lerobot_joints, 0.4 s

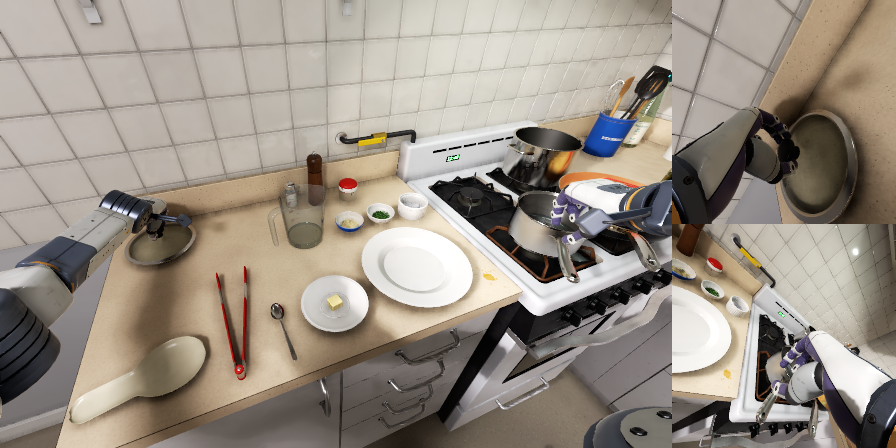R joints 43 135 -59 132 52 -27 62, 359 -550 226, 22 -25 -95, 92 -28 28, 12, tips 15 28 124, 15 66 126, 7 43 74, -10 40 66, -21 39 60. L joints 78 9 -86 24 -128 33 -166, 864 207 54, 29 28 -92, -94 26 -22, 32, tips 15 -23 124, 24 -69 125, 6 -70 125, -10 -40 64, -21 -39 57. Torso joints 754. Base. Camera 131 -30 559, 73 -28 -63, -36 -93 0
{"right_j1.pos": 43.3, "right_j2.pos": 134.8, "right_j3.pos": -59.2, "right_j4.pos": 132.3, "right_j5.pos": 51.8, "right_j6.pos": -27.1, "right_j7.pos": 61.5, "right_grip.pos": 12, "right_thumb_x.pos": 15.0, "right_thumb_y.pos": 27.8, "right_thumb_z.pos": 124.2, "right_index_x.pos": 15.2, "right_index_y.pos": 66.2, "right_index_z.pos": 125.5, "right_middle_x.pos": 6.6, "right_middle_y.pos": 43.0, "right_middle_z.pos": 73.8, "right_ring_x.pos": -9.6, "right_ring_y.pos": 40.2, "right_ring_z.pos": 65.6, "right_little_x.pos": -21.3, "right_little_y.pos": 39.1, "right_little_z.pos": 59.7, "left_j1.pos": 78.3, "left_j2.pos": 8.9, "left_j3.pos": -85.6, "left_j4.pos": 24.1, "left_j5.pos": -127.8, "left_j6.pos": 32.8, "left_j7.pos": -165.8, "left_grip.pos": 33, "left_thumb_x.pos": 15.4, "left_thumb_y.pos": -22.9, "left_thumb_z.pos": 124.2, "left_index_x.pos": 23.5, "left_index_y.pos": -69.2, "left_index_z.pos": 125.1, "left_middle_x.pos": 5.8, "left_middle_y.pos": -70.1, "left_middle_z.pos": 124.8, "left_ring_x.pos": -9.6, "left_ring_y.pos": -39.9, "left_ring_z.pos": 63.8, "left_little_x.pos": -21.1, "left_little_y.pos": -39.3, "left_little_z.pos": 57.2, "t1.pos": 753.7, "forward.pos": 0.0, "left.pos": 0.0, "turn_left.pos": 0.0}

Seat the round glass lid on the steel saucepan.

{"right_j1.pos": 43.4, "right_j2.pos": 135.0, "right_j3.pos": -59.5, "right_j4.pos": 132.4, "right_j5.pos": 51.8, "right_j6.pos": -26.9, "right_j7.pos": 61.5, "right_grip.pos": 12, "right_thumb_x.pos": 15.1, "right_thumb_y.pos": 27.9, "right_thumb_z.pos": 124.3, "right_index_x.pos": 15.1, "right_index_y.pos": 66.5, "right_index_z.pos": 125.4, "right_middle_x.pos": 6.6, "right_middle_y.pos": 43.1, "right_middle_z.pos": 74.0, "right_ring_x.pos": -9.6, "right_ring_y.pos": 40.1, "right_ring_z.pos": 65.6, "right_little_x.pos": -21.1, "right_little_y.pos": 39.1, "right_little_z.pos": 59.8, "left_j1.pos": 81.7, "left_j2.pos": 13.1, "left_j3.pos": -86.5, "left_j4.pos": 33.8, "left_j5.pos": -129.5, "left_j6.pos": 38.7, "left_j7.pos": -161.4, "left_grip.pos": 17, "left_thumb_x.pos": 16.5, "left_thumb_y.pos": -45.8, "left_thumb_z.pos": 117.3, "left_index_x.pos": 22.5, "left_index_y.pos": -57.9, "left_index_z.pos": 122.1, "left_middle_x.pos": 5.4, "left_middle_y.pos": -58.5, "left_middle_z.pos": 121.3, "left_ring_x.pos": -9.5, "left_ring_y.pos": -39.8, "left_ring_z.pos": 59.1, "left_little_x.pos": -20.6, "left_little_y.pos": -39.3, "left_little_z.pos": 53.8, "t1.pos": 753.8, "forward.pos": 0.0, "left.pos": 0.0, "turn_left.pos": 0.0}
